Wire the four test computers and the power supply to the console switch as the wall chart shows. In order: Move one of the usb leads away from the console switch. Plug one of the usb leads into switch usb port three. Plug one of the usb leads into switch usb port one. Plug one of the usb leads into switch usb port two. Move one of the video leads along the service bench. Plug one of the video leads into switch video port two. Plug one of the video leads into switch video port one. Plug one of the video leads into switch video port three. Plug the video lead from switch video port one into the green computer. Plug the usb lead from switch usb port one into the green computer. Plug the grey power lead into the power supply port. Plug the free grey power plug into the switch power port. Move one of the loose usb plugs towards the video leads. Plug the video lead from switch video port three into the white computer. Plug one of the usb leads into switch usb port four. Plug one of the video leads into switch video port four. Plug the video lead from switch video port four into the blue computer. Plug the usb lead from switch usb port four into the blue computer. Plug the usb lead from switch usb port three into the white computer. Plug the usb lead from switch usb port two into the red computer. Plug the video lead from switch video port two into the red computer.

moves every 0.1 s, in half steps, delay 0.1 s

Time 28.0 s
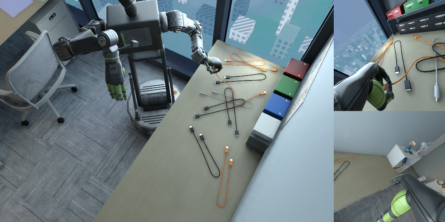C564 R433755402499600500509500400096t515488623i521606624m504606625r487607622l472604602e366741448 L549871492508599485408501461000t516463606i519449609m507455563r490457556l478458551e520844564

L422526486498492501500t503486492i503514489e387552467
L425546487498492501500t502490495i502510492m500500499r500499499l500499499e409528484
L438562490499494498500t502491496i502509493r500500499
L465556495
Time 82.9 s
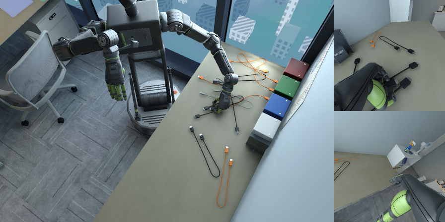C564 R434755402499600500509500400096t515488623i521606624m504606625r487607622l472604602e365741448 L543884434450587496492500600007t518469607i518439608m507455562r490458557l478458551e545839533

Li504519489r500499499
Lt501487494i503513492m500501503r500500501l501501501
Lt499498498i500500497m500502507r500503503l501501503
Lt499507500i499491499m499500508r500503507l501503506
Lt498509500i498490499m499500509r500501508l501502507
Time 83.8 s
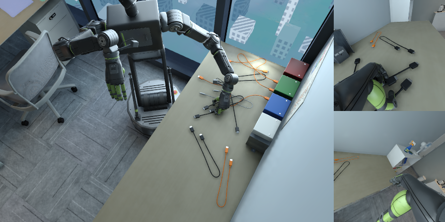C564 R434755402499600500509500400096t515488623i521606624m504606625r487607622l472604602e365741448 L543884434450587496492500600022t516478607i517427607m506456574r490460565l479461559e545839533

Li500501500
hold
hold
L498494501
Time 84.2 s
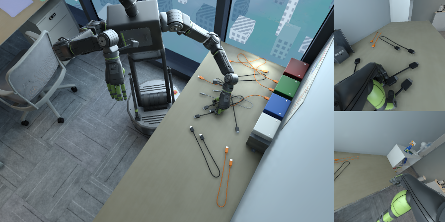C564 R434755402499600500509500400096t515488623i521606624m504606625r487607622l472604602e365741448 L543884434450587496492500600020t516478607i517429608m506456574r490460566l479461559e545839533

L498482501
L498468501
L498464501
L498468501
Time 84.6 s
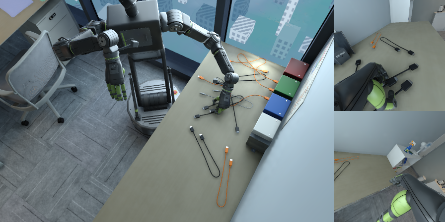C564 R434755402499600500509500400096t515488623i521606624m504606625r487607622l472604602e365741448 L544880434450587496492500600020t516478607i517429608m506456574r490460566l479461559e546838533

L497480502
hold
L498496501
hold
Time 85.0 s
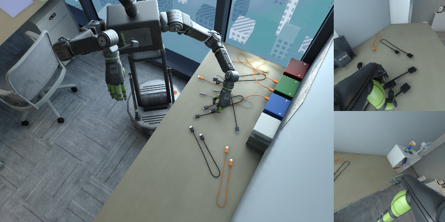C564 R434755402499600500509500400096t515488623i521606624m504606625r487607622l472604602e365741448 L543876434450587496492500600020t516478607i517429608m506456574r490460566l479461559e547837533

hold
hold
L502494515
L507492535
L514488564500502500500
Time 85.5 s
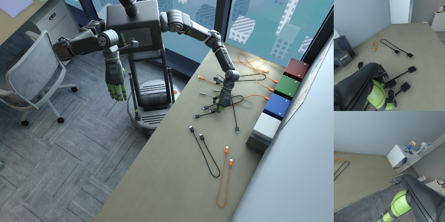C564 R434755402499600500509500400096t515488623i521606624m504606625r487607622l472604602e365741448 L544876436450587496492500600020t516478607i517429608m506456574r490460566l479461559e547837534

L522484587
L527482605498502501500
L527482612498504501500
L527482616
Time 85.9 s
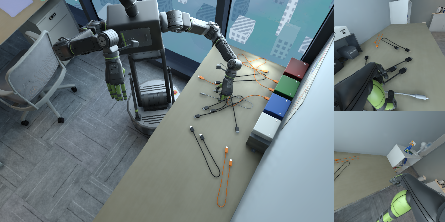C564 R434755402499600500510500400096t515488623i521606624m504606625r487607622l472604602e365740448 L550873455450587496493501600020t516478607i517429608m506456574r490460566l479461559e545833549

L528486614
L525506601503504501500
L519530582
L511536549
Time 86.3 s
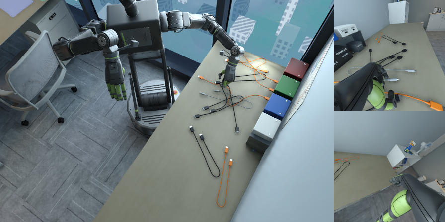C564 R433755402499600500509500400096t515488623i521606624m504606625r487607622l472604602e365741447 L556874477450587497495500600020t516478607i517429608m506456574r490460566l479461559e539830564

L503530521
L499518505
L498508501
hold
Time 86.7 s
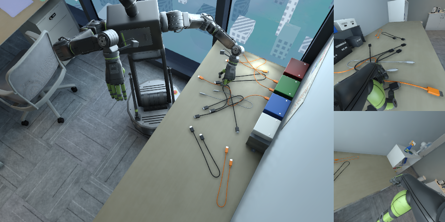C564 R434755402499600500509500400096t515488623i521606624m504606625r487607622l472604602e365741447 L557879482450587498496500600020t516478607i517429608m506456574r490460566l479461559e536832566

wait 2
L497498502
L492502502
L489504502
L489506502500502500500
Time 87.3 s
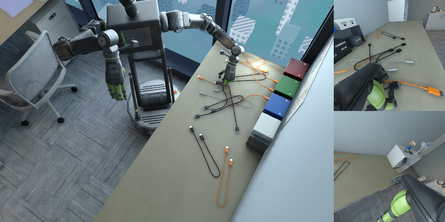C564 R434755402499600500509500400096t515488623i521606624m504606625r487607622l472604602e365741447 L556880482450587498496500600020t516478607i517429608m506456574r490460566l479461559e536832566

L489506502
L492506502
L494506501
L497508502
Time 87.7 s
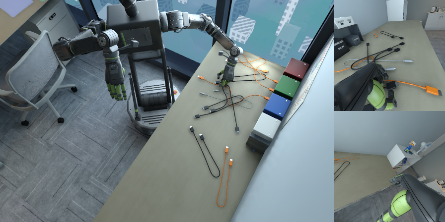C564 R434755402499600500509500400096t515488623i521606624m504606625r487607622l472604602e365741447 L555882482450587498496500600020t516478607i517429608m506456574r490460566l479461559e535833566

L498508501
L498508501
L498508501
L498508501
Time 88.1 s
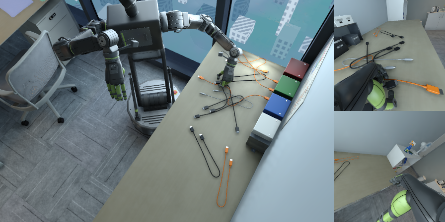C564 R434755402499600500509500400096t515488623i521606624m504606625r487607622l472604602e365741447 L554884482450586498497500600020t516478607i517429608m506456574r490460566l479461559e534833566

L498508501
L498496501
L498496504r500499501
Li500500501
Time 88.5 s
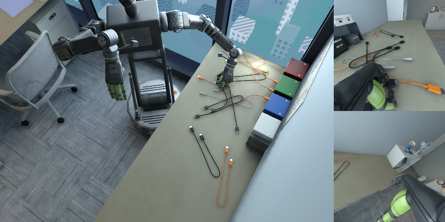C564 R433755402499600500509500400096t515488623i521606624m504606625r487607622l472604602e365741447 L554885482450587498496500600020t516478607i517429607m506456574r490460565l479461559e534834565

hold
L498498501
hold
Lt501495500i500505500
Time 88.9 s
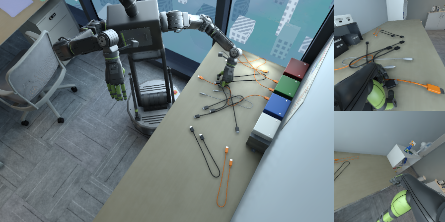C564 R434755402499600500509500400096t515488623i521606624m504606625r487607622l472604602e365741447 L554885482450587498496500600020t516477607i517429608m506456574r490460566l479461559e534834565

L498496501
Li501505500
Li501505500
Lt500499500i500505500
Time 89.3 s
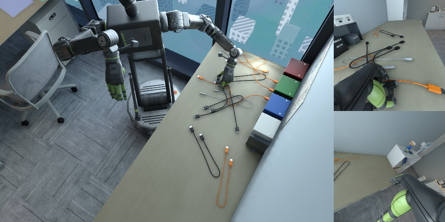C564 R434755402499600500509500400096t515488623i521606624m504606625r487607622l472604602e365741447 L554885482450587498496500600013t517473607i517434608m506456574r490459566l479461559e534834565

Lt500498500i500505500
Lt500497500i500505500
L498496501t501496500i501505500
Lt500501499i500501499
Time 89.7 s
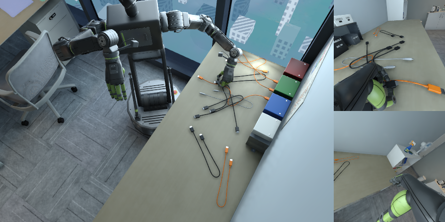C564 R434755402499600500509500400096t515488623i521606624m504606625r487607622l472604602e365741447 L554885482450587498496500600008t517471607i518438608m506456574r490459566l479461559e534834565

Lt501498498i501504498r500500499
Lt501495497i501506497m500500497r500500497l500500498
Lt501492498i501507497
Li501507497m500500497r500500497l501500497
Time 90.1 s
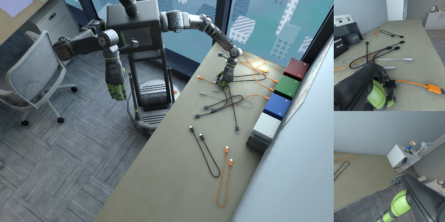C564 R434755402499600500509500400096t515488623i521606624m504606625r487607622l472604602e365741447 L554884482450587498496500600007t518470606i518439608m506456573r490459564l479461558e534834565

Lt500494497m500500497r500500497
L498496501t500492497i501509496m500500497l501499498
L498482501t500490496i502511495m500500497r500500497l500500498
L498464497t500490495m500500497l500500498
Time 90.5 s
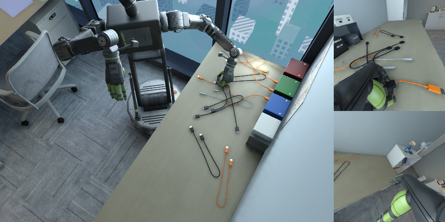C564 R434755402499600500509500400096t515488623i521606624m504606625r487607622l472604602e365741447 L554884482450587498496500600007t518469607i518439609m506456569r490459561l479460556e534834565

L500452469499490498500m500500497r500500497l500500498
L503450435500480500500i502511494m500500497l500499498
L506462404500472500500
L507478386500466500500m501499497r499499498l500499498
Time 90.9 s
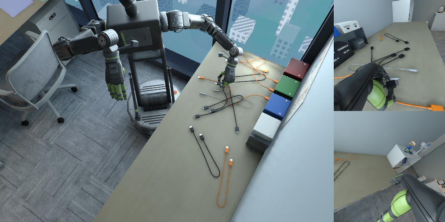C564 R433755402499600500509500400096t515488623i521606624m504606625r487607622l472604602e365741447 L555875472450587494487500599007t518469607i518439609m506456565r491460558l479460553e537832564

L507486379497462499500
L507486379499462498500
L505486383499464498500r500499499l500499499
L505488388499464498500
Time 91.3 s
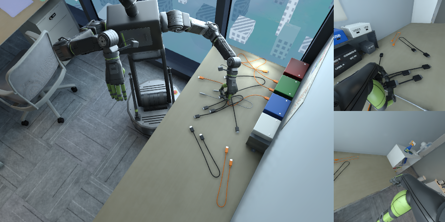C564 R434755402499600500509500400096t515488623i521606624m504606625r487607622l472604602e365741447 L557872446454587481461499592007t518469607i518439609m507455563r490459557l478459552e543835551

L505494390499464498500
L506502396499468498500
L505530414499472498500
L502554436499478498500
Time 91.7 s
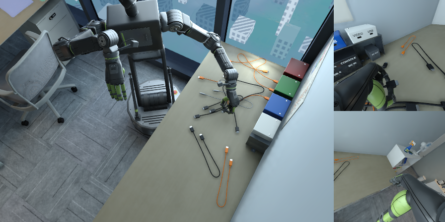C564 R434755402499600500509500400096t515488623i521606624m504606625r487607622l472604602e365741448 L559871422460586470440500580007t518469607i518439609m507455563r490458556l478458551e545839533

L498556466499488498500
L497542490
L497524502
hold
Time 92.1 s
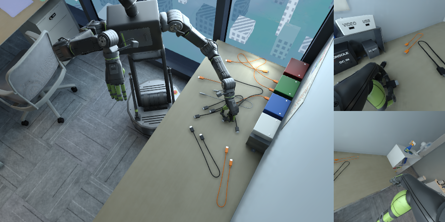C564 R434755402499600500509500400096t515488623i521606624m504606625r487607622l472604602e365740448 L559882415462586467434500575007t518469607i518439609m507455563r490458556l478458551e540844524

hold
hold
Lt500491496r500499499
Lt500493497i502509496
L498500504t500494497i501508496
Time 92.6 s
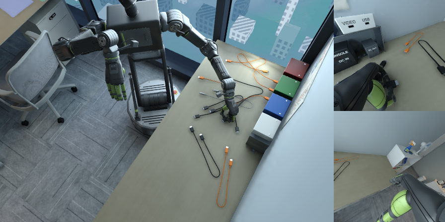C564 R434755402499600500509500400096t515488623i521606624m504606625r487607622l472604602e365740448 L559882415463586467434500575007t518469607i518439609m507455563r490458556l478458551e540844524

L498504504t500495498i501507497
L498506501t500496498i501506497m499500501r500500501
L498506501l500501501
Lt500497498i501505498m500500502r500500502l501501502
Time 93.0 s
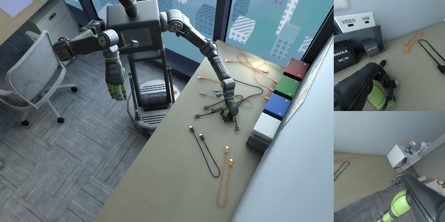C564 R434755402499600500509500400096t515488623i521606624m504606625r487607622l472604602e365740448 L559883415463586466434501575007t518469607i518439609m507455563r490457556l478458551e539845524

Lm500501503r500501502
Lr500501503l501501502
Lm500501503
Lt499498499i501504498l500500502
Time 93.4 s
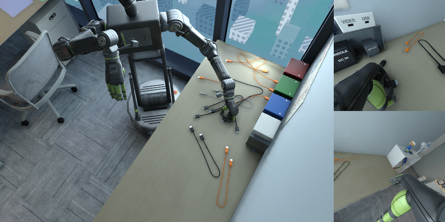C564 R434755402499600500509500400096t515488623i521606624m504606625r487607622l472604602e365740448 L560884415463586466434501575007t518469607i518439609m506456566r490458558l479459553e539845524

Lr500500501
Lm500500501l500500501
Lr500500501
L497502502t499497498i500505498m500500501
L497504502503500501500t499494497i501507497m500500499r500500499
L497506502t499493497i501508496m500500497r499499498l500499498
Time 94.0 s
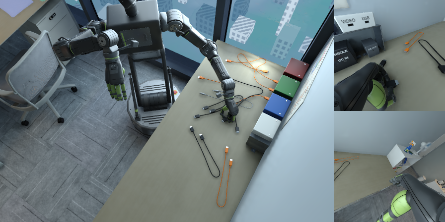C564 R434755402499600500509500400096t515488623i521606624m504606625r487607622l472604602e366741448 L559884415463586466434501575007t518469607i518439608m506456568r490458561l478460555e539845524

Lr499500497
Lm500500497r500499497
Lt500493497m500499498l500499498
hold
hold
